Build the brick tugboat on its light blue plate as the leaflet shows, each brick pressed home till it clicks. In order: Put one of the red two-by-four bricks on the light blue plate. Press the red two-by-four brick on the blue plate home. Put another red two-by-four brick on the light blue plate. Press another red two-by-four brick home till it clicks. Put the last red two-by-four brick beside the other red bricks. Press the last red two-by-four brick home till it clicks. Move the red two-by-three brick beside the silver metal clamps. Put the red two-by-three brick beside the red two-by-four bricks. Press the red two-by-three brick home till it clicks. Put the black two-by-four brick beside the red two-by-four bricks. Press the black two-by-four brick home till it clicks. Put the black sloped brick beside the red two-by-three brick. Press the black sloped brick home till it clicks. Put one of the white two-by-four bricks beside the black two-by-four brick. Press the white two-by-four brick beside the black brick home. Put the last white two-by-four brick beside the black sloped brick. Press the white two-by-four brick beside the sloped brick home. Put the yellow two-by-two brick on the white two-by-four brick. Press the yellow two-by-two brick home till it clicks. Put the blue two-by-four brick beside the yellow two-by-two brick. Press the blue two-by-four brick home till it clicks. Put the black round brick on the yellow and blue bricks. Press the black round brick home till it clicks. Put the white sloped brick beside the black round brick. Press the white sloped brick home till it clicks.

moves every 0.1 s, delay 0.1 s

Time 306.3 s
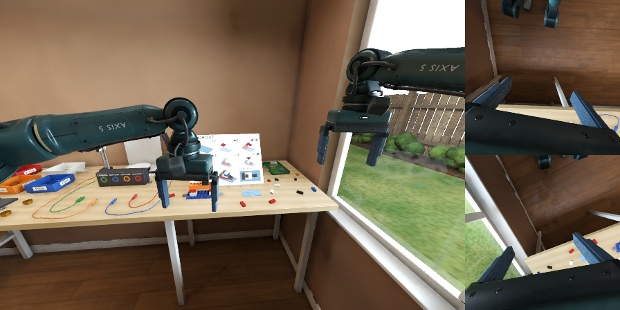C518 R571537341500600501400500510110e595500272 L474561329499600500401499510110e407518298 E506519

hold
R500498500 L500498500
R500494500e500494500 L500494500e500494500
R500487500e500487500 L500488500e500487500
R500481500e500481500 L500481500e500481500
R500477500e499479500 L500477500e500479500
R500474500e498478500 L500473500e501477500
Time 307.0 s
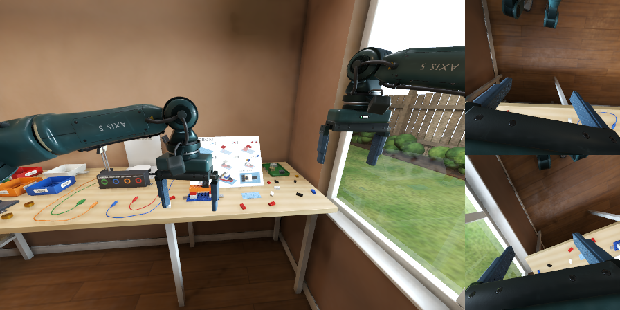C518 R571536341500600501401500510110e595499272 L474561329499600500401499510110e407517298 E506519

R500476500e499478500 L500476500e501478500
R500478500e500479500 L500478500e500478500
R500480500e500479500 L500480500e500479500
R500479500e500479500 L500479500e500479500
R500478500e500478500 L500478500e500479500
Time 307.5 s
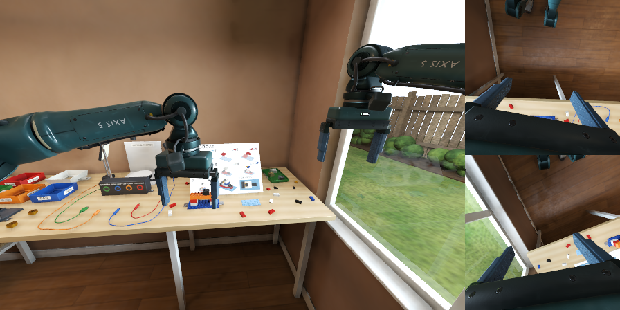C518 R571535341500600501401500510110e595499272 L474559329499600500401499510110e407517298 E506519

R500478500e500478500 L500478500e500478500
R500480500e501479500 L500480500e500479500
R500480500e501479500 L500481500e500479500
R500479500e500478500 L500479500e500479500
R500478500e500478500 L500478500e500478500
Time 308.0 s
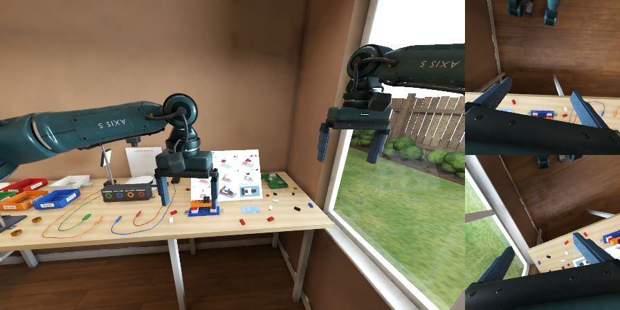C518 R571535341500600501401500510110e595499272 L474560329499600500401499510110e407517298 E506519

R500478500e500478500 L500478500e500478500
R500478500e500478500 L500478500e500478500
R501479500e501479500 L500479500e500479500
R500482500e502479500 L500482500e499480500
R500488500e503482499 L500488500e499483500
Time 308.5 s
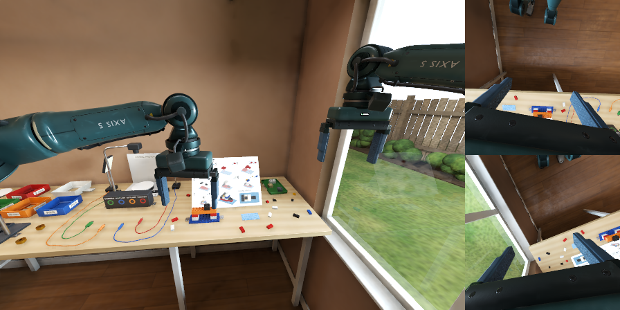C518 R571535341500600501401500510110e595499272 L474560329499600500401499510110e407517298 E506519

R500495500 L500494500
hold
hold
hold
hold
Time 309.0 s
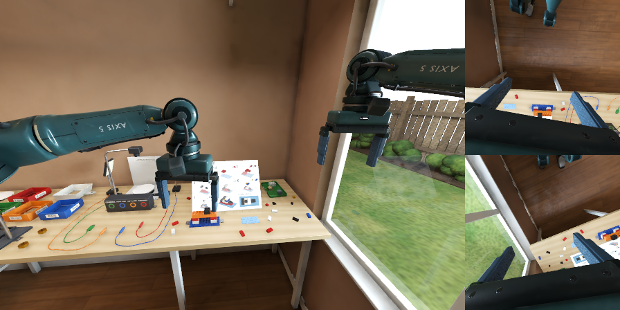C518 R571537341500600500401500510110e595500272 L474561329499600500401499510110e407518298 E506519

hold
B503501501
B510505503
B520509506
B529513508
B538517511
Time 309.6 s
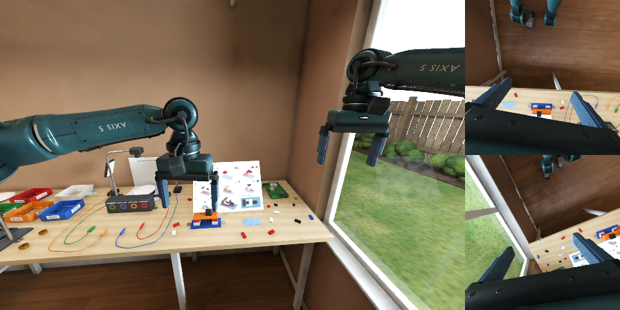C518 R571536341500600501401500510110e595500274 L474561329499600500401499510110e406518300 E506519

R500500501 B545520513
B551523515
B556526516
B561528518
B564529519
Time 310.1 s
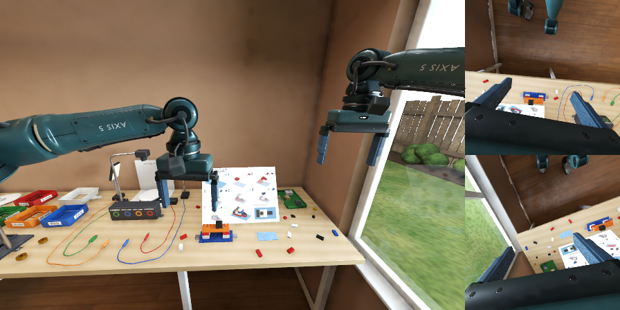C518 R571536341500600501401500510110e594500276 L474561329499600500401499510110e405518301 E506519

B565530519
B565530519
B564529519
B562528518
B558527517
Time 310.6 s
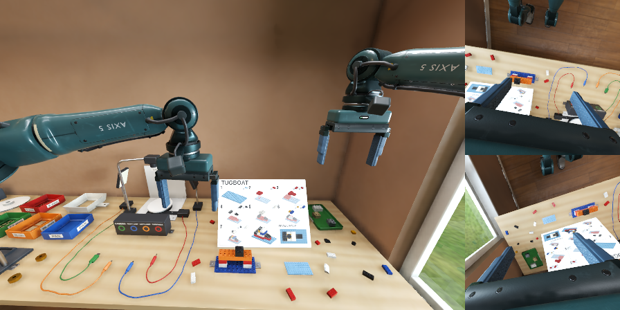C518 R571536341500600500401500510110e594500276 L474561329499600500401499510110e405518301 E506519

B553525516
B547522514
B541518512
B533514510
B524510507
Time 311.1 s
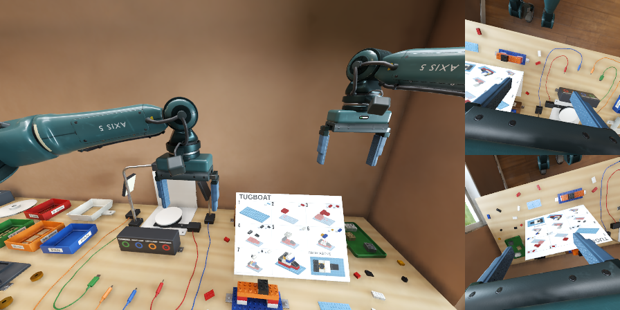C518 R571536341500600500401500510110e595500273 L474561329499600500401499510110e406518299 E506519

B515507504
hold
hold
hold
hold
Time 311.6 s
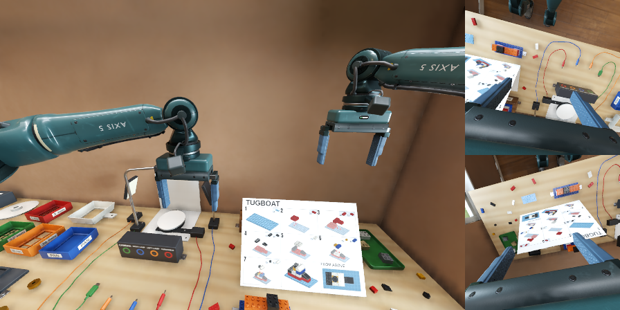C518 R571536341500600501401500510110e595500272 L474561329499600500401499510110e407518298 E506519

hold
hold
hold
hold
E492507
E468526
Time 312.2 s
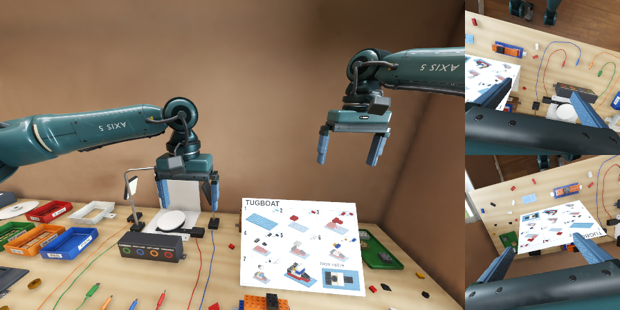C519 R571536341500600501400500510110e595500272 L474561329499600500400499510110e406518298 E505519

E435553
E402579
E380597
E375601
E389590
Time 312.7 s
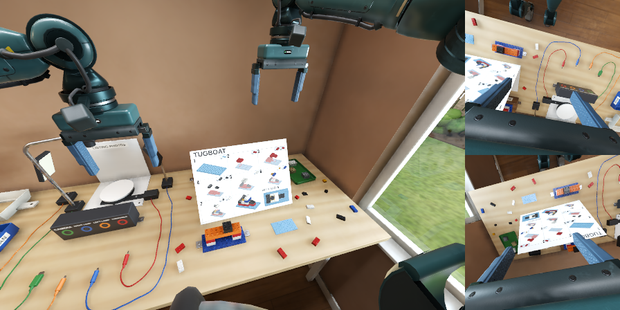C540 R511527363500600501407500464110e564491313 L430552308499600500407499464110e384509250 E479541

E420564
hold
hold
hold
hold
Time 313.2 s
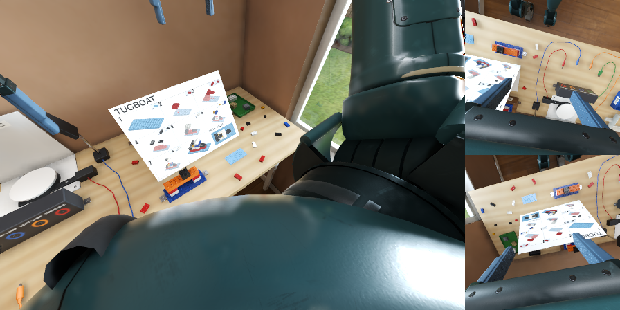C553 R474523364500600501420500439110e538487330 L411548289499600500420499439110e382505220 E463553

hold
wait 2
R505509493500504500500
R511520486500508500460
R517530480500511500460
R520536477500513500460
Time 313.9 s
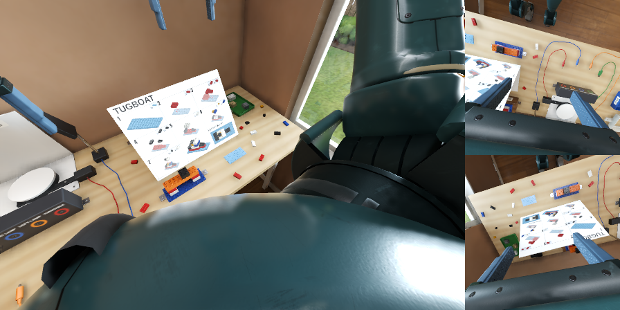C553 R476528360500600501416500445104e546488331 L411548289499600500421499439110e382505220 E463554

R521540475499515500460e534513506
R520542475499516500460e531518507
R519543476499516500465e528523509
R519544477500516500500e525522507
R518545478500516500500e522523507
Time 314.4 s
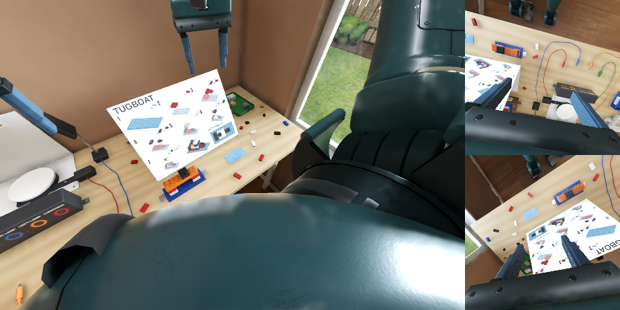C553 R486550348500600501405500470059e562497334 L411548289499600500421499439110e382505220 E463554

R518545479499516500500e519525507
R517546480499516500500e517524506
R516547481500515500500e514526506
R515548481500515499500e511527507
R514548483499516499500e510529507
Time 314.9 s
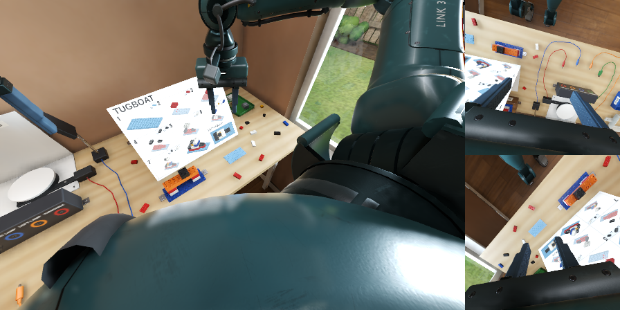C553 R495574337500600501400500498047e570510337 L411547289499600500421499439110e382505220 E463554

R513548485500516500500e508528506
R512549486500516500500e507529505
R511550487500516500500e503527505
R510551488500516500500e501528505
R509551490500516500500e499527505
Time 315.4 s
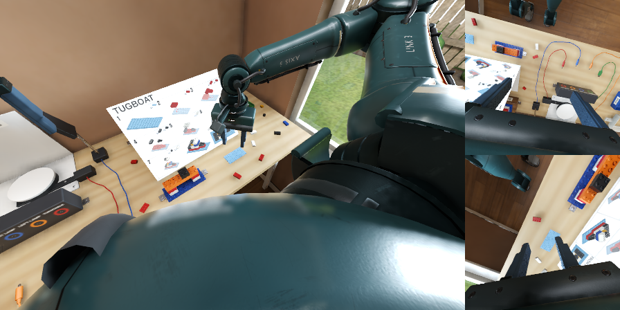C553 R501600330500600500404500526047e572524340 L411547289499600500421499439110e382504220 E463554

R508552491500515500500e496526505
R505551494500515500500e494529504 Le501499500
R504550495500515500500
R503543497500513500500
R502534498501510500500
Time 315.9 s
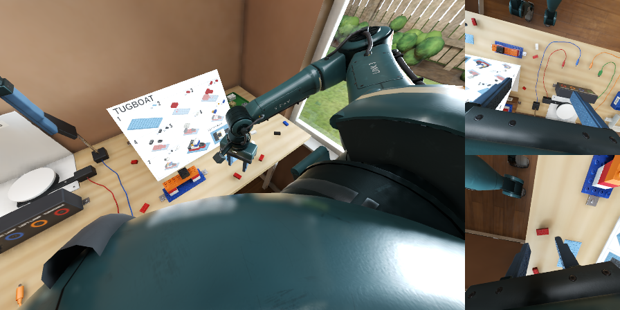C553 R504626326500600500414500552047e569538342 L411548289499600500421499439110e383504220 E463554

R501520499501506500500
R500507500
hold
hold
hold
R499507502
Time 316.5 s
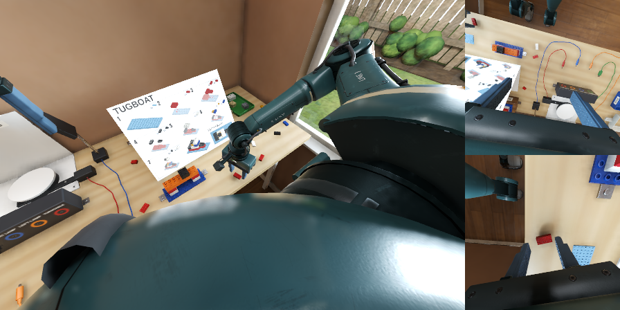C553 R504633326500600501418500558047e567541343 L411548289499600500421499439110e383504220 E463554

R499515503499499501500
R499517502
R500513500500500500500
R500512500
R500512500
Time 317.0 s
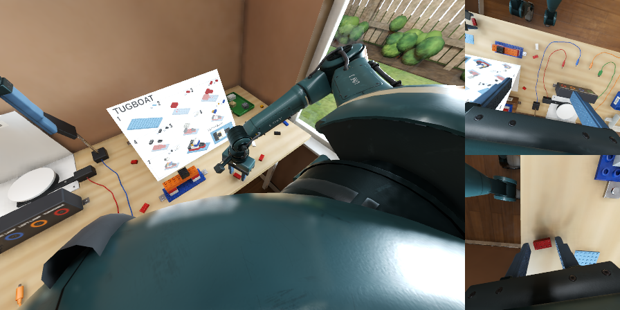C553 R504640327500600500418500557047e565544343 L411548289499600500421499439110e383504220 E463554

R500508500
R501508500
hold
hold
R501502500
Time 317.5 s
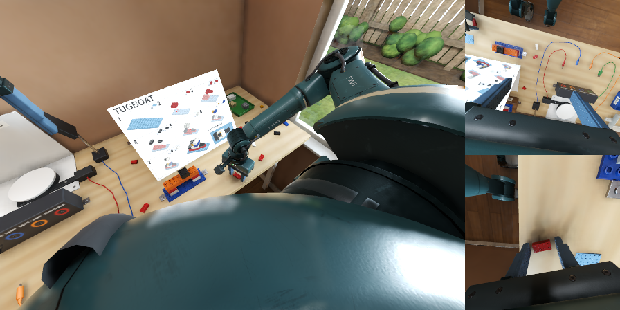C553 R504641327499600501418499557046e565545344 L411548289499600500420499439110e382504220 E463554

R500496500e506503498
R500495500e505503498
Re503501499
hold
hold
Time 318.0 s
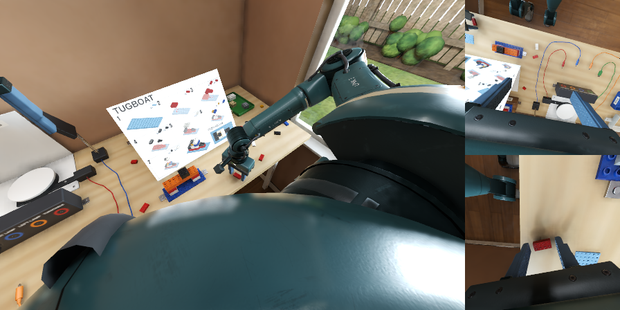C553 R504639327500600500418500557047e566545343 L411547289499600500421499439110e383504220 E463554

R500500500500500500460
R500500500500500500460
R500500500500500500460
R500500500500500500467
hold
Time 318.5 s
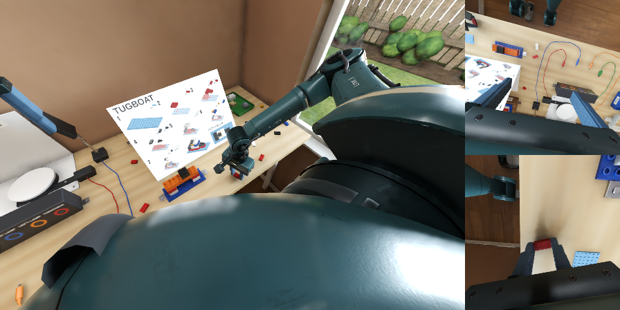C553 R504639327500600500418500557031e566545343 L411547289499600500421499439110e383504220 E463554

hold
R500491502499502500500
R500483504499506500500
R501483507498514500500
R502489510497522499500
R503493514497528500500
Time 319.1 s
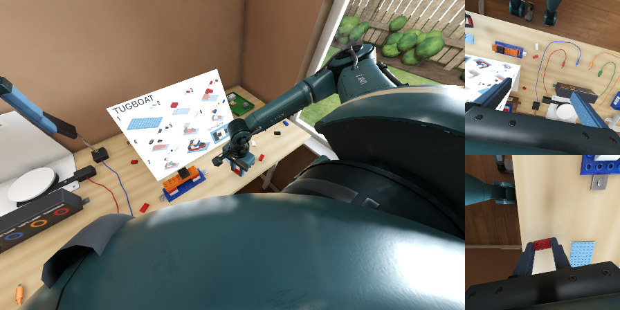C553 R504633330500600497430502572031e570543342 L411547289499600500420499439110e383504220 E463554

R503494515497530500500
R504495516496531501500
R503496516496531501500
R503498517497531502500
R503499517497531502500e509496496
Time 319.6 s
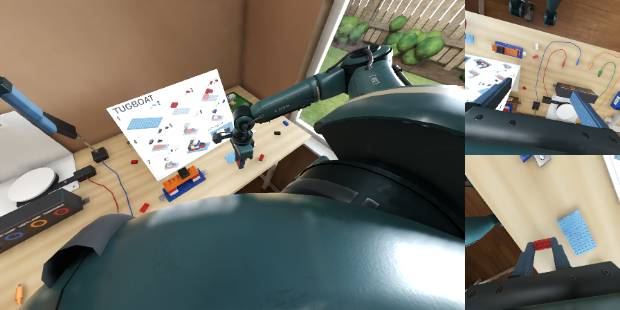C553 R506631338495600492478507597031e576542339 L411547289499600500421499439110e383504220 E463554

R504499517497531502500
R503499517498530503500
R504501517498531503500
R504502517498531503500
R503503517499531504500
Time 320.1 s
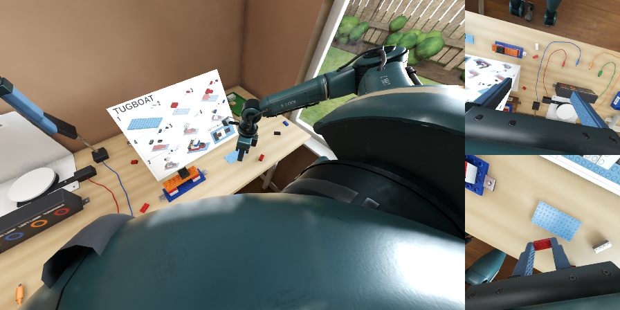C553 R508631347485599492533512594031e581542336 L411548289499600500421499439110e383504220 E463554

R503503517500530504500
R503505516500530503500
R503507514500529503500
R502510511500523503500
R502511507500516502500
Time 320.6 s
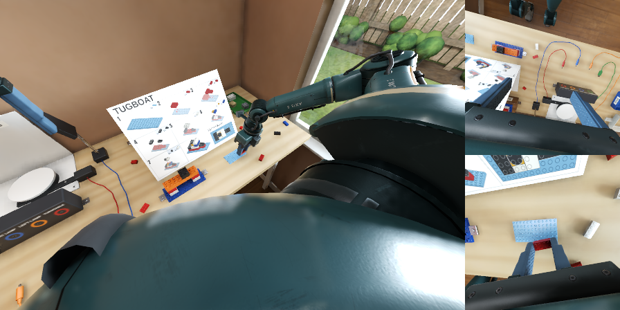C553 R509634354477597502573517566031e584543334 L411548289499600500421499439110e383504220 E463554

R501508503500508501500
hold
hold
hold
R498501501
R496502503
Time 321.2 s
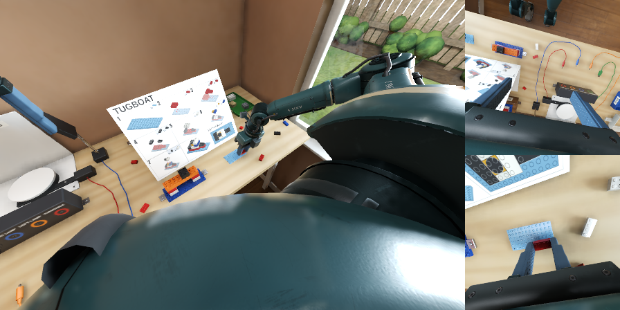C553 R509636355476597503578517560031e584544334 L411548289499600500421499439110e383504220 E463554

R497504502
R499506501
hold
R500502500
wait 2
R500501500499500498500
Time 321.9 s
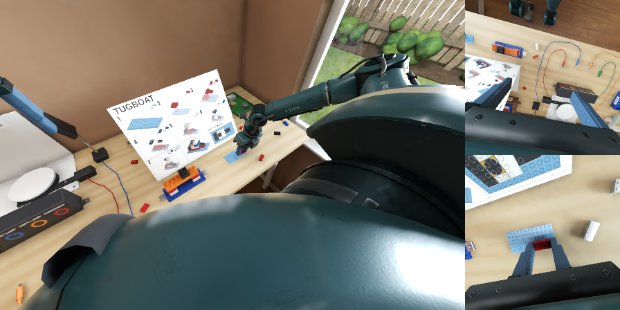C553 R508638356476597503578517560031e583545335 L411548289499600500420499439110e383504220 E463554

R500500500498499496500e492498505
R499500500498499496500
R498500500
R498500500501500500500
R498500500502501500500
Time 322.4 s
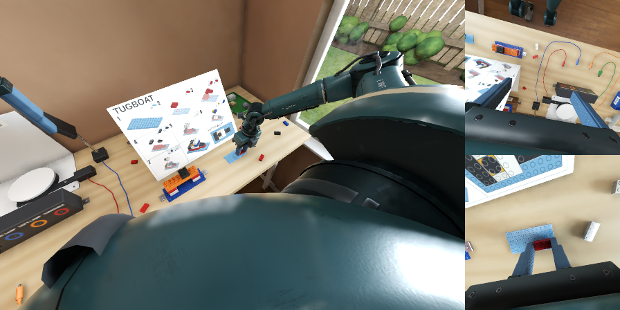C553 R508638356480598501578515561031e580544337 L411548289499600500421499439110e383504220 E463554

R498500500500500499500
R498500500498499498500
R499501500
R500503500499500499500
R500505500500500494500
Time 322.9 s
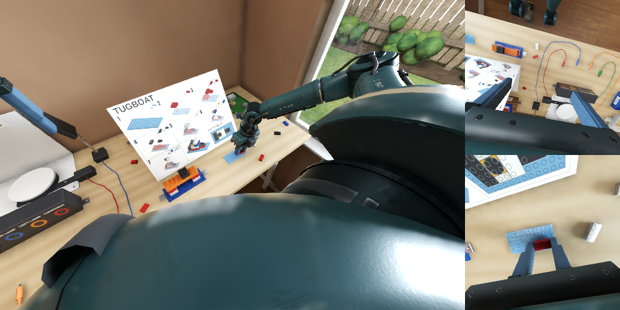C553 R507638356482598501578514561031e579544338 L411548289499600500421499439110e383504220 E463554

R499506500500500489500
R499507500499499488500
R499507500499500489500
R500507500499500493500
hold
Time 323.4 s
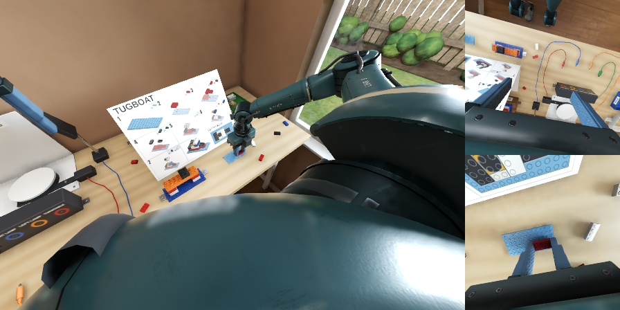C553 R506638356499600500579501561031e570545342 L411548289499600500420499439110e382504220 E463554

hold
hold
R500503500500500500510
R500501500
R500498500
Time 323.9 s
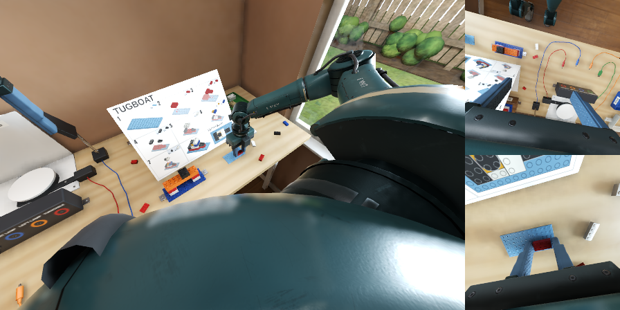C553 R507639356500600499579500561041e570545341 L411548289499600499421499439110e383504220 E463554

R500496500
R500494500
R500492501
R500493501
hold
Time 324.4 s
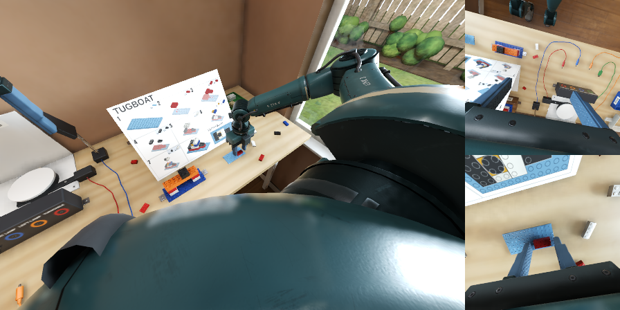C553 R507636356500600500579500561041e571544341 L411547289499600500421499439110e383504220 E463554

hold
R500500500500500500472
hold
hold
hold
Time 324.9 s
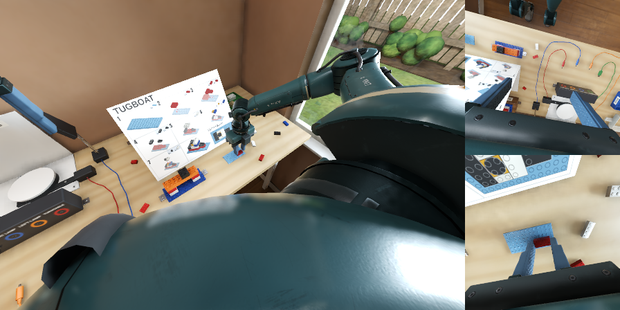C553 R507636356500600500579500561021e571544341 L411547289499600500421499439110e383504220 E463554

hold
hold
R500501500
R500506500
R500511500
R500514500501500501500
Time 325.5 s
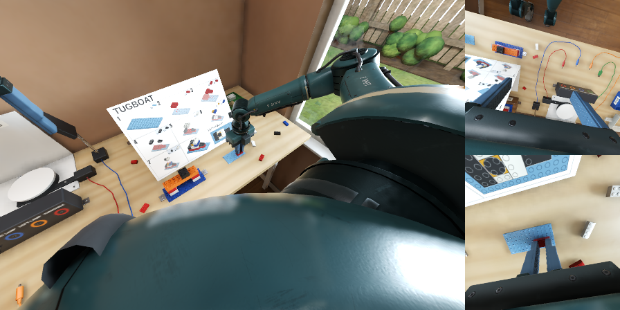C553 R507637356500600500579500561013e570545341 L411547289499600500421499439110e383504220 E463554

R500517500501500502500
R500517500499500499500
R500502502500500500500
R500502502500500500500
hold
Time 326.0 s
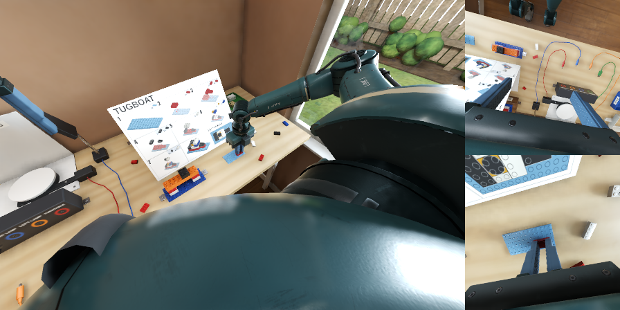C553 R507637357499600501579500561013e571545341 L411548289499600500421499439110e383504220 E463554

hold
hold
R503493498500498500500
R509484497500496500534
R522482493500490500500
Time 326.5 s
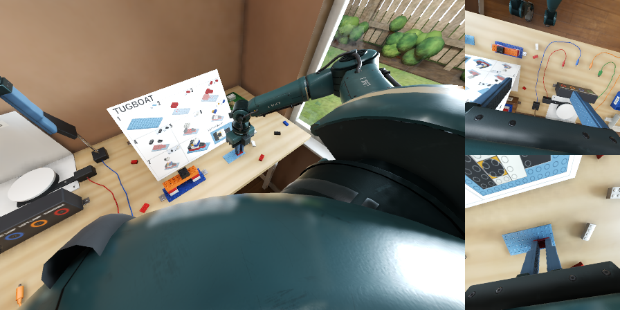C553 R507635356499600501578500562013e573544340 L411548289499600500421499439110e383504220 E463554

R535489489499484500500
R543497486499480500500
R543502487499480499500
R535507488499482499500
R525509491499486499500
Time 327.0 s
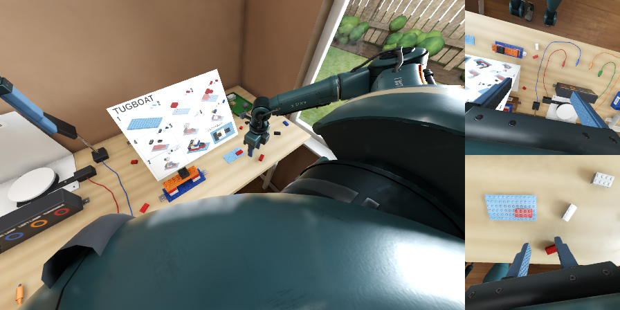C553 R526632351499600500556500583047e590541330 L411547289499600500421499439110e382504220 E463554

R514507495500492500500
hold
R501501500500500500500
hold
R499501501
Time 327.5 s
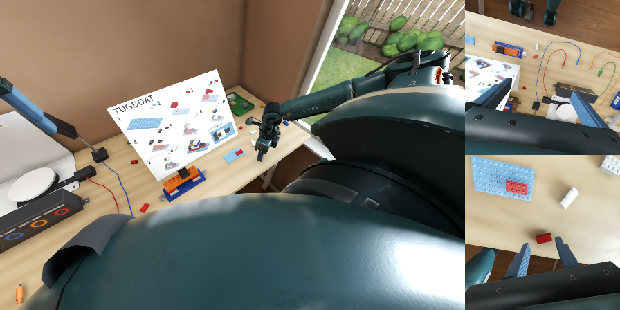C553 R531634349500600500548500588047e593541328 L411548289499600500421499439110e383504220 E463554

R498506503500499499500
R497512505500498499500
R498517504
R499517502
R500512500
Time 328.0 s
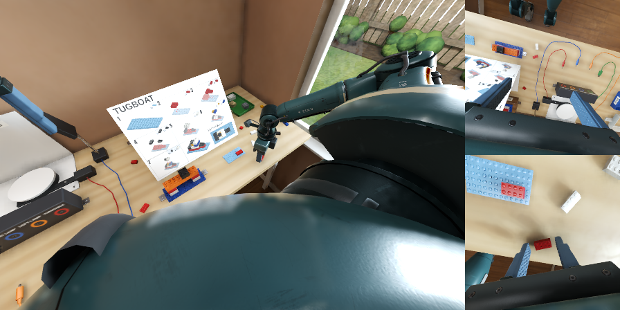C553 R530640350501600500546500589047e589543331 L411548289499600500421499439110e383504220 E463554

hold
hold
hold
R500500500
R500496500
hold
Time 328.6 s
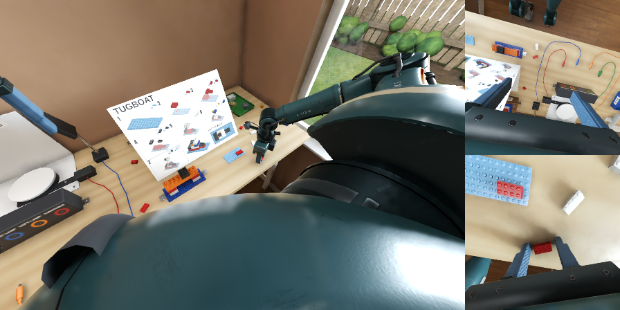C553 R530641350501600500546500589047e589543331 L411548289499600500420499439110e383504220 E463554

R500497500
hold
R500499501500500501460
R500500500500500501460
R500500500500500500460
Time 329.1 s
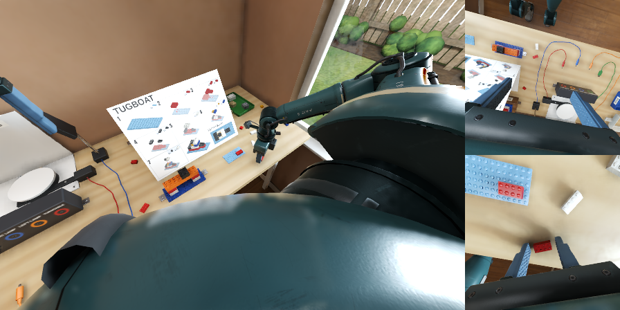C553 R530639351500600500546500589047e590542331 L411548289499600500421499439110e383504220 E463554

hold
hold
hold
R500500500500500500460
hold
